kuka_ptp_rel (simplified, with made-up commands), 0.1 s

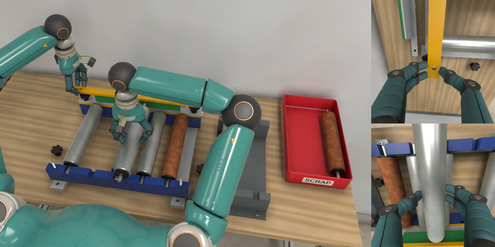R joints 152 52 -79 104 124 -95 -3, 398 -16 144, 0 0 -100, 0 100 0, 41, tips 0 -28 145, 12 30 147, -12 30 147. L joints 143 68 -82 79 -70 105 -135, 570 216 154, 4 0 -100, -100 0 -4, 18, tips 0 19 145, 12 -17 146, -12 -17 146. Torso joints 308. Base. Camera -211 -262 920, 66 10 -74, 15 -99 1

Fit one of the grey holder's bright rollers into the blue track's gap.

R: PTP_REL {A1 0.36, A2 -4.31, A3 -0.28, A4 -3.78, A5 -0.26, A6 0.42, A7 0.46}
R: GRIP(26.5)
L: PTP_REL {A1 -0.08, A2 -0.02, A3 -0.02, A4 0.05, A5 -0.01, A6 -0.07, A7 0.03}
L: GRIP(3.3)
